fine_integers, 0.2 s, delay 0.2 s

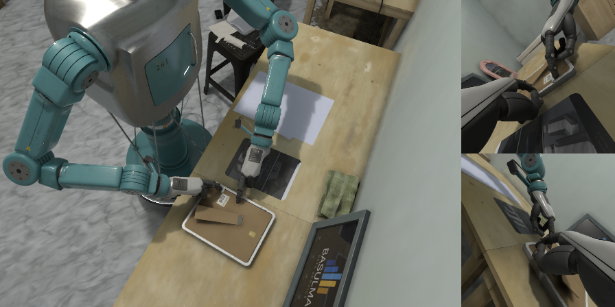R 399 -227 4, 25 18 -95, 79 54 31, 0, tips 33 78 94, 32 105 122, 6 40 64. L 493 -119 -3, 9 -28 -95, -30 91 -30, 0, tips 33 -78 94, 26 -115 119, 6 -40 64. Camera 683 -482 942, -27 40 -88, 83 56 -1
39926,-22659,390,13863,26289,4189,0,3311,7785,9450,3195,10465,12241,561,4033,6386,49254,-11867,-325,-4863,30235,-4600,0,3259,-7789,9437,2558,-11497,11886,580,-3998,6421

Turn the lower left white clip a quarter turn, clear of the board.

41858,-23295,62,14335,26043,3896,0,3322,7800,9457,1950,11989,11664,556,4056,6438,48333,-11219,-2764,-4469,30606,-3218,0,3260,-7756,9510,3005,-7663,12579,582,-3966,6450
